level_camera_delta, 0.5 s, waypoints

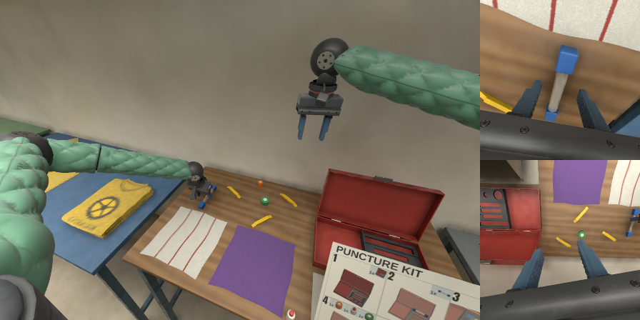R 219 262 519, 0 100 0, -99 0 11, 54. L -188 708 705, 9 97 25, -94 0 34, 56. Base. Camera 757, 0 56 83, 100 0 0

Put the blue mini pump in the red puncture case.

R500500500 L511520530500500500482 B500500500
